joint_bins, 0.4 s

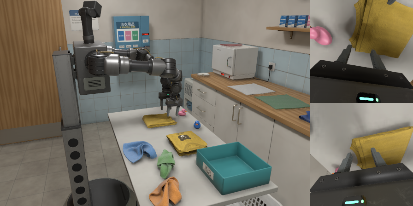R joints 85 7 -114 69 -60 11 65, 563 -71 876, -8 14 -99, -100 0 8, 57. L joints 85 5 -115 67 -60 12 65, 565 58 876, -8 -14 -99, -100 1 8, 57. Torso joints 817. Base. Camera -45 -1542 1533, 29 89 -34, 95 -32 -2

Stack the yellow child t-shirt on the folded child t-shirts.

118 116 120 97 128 144 113 105 118 115 119 94 128 146 112 103 128 128 128 128
